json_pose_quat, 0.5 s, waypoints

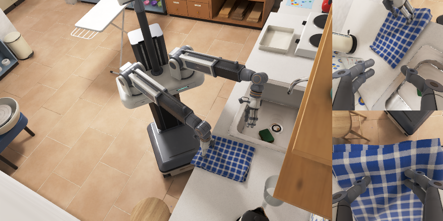R 610 117 929, 4 6 -100, -70 71 1, 70, tips 0 -44 145, 12 43 146, -12 43 147. L 619 354 1111, 42 -41 -81, -85 15 -51, 54, tips 0 36 146, 12 -35 147, -12 -35 147. Camera 1329 -107 2336, -62 4 -78, 28 94 -17
{"right": {"position": [0.610, 0.117, 0.929], "rotation": [0.027, -0.379, 0.925, 0.019], "gripper": 0.070, "thumb": [0.000, -0.044, 0.145], "index": [0.012, 0.043, 0.146], "middle": [-0.012, 0.043, 0.147]}, "left": {"position": [0.619, 0.354, 1.111], "rotation": [0.044, -0.579, 0.756, -0.303], "gripper": 0.054, "thumb": [0.000, 0.036, 0.146], "index": [0.012, -0.035, 0.147], "middle": [-0.012, -0.035, 0.147]}}

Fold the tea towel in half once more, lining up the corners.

{"right": {"position": [0.623, 0.129, 0.927], "rotation": [0.029, -0.379, 0.925, 0.018], "thumb": [0.000, -0.045, 0.145], "index": [0.012, 0.043, 0.147]}, "left": {"position": [0.619, 0.354, 1.110], "middle": [-0.012, -0.036, 0.147]}}
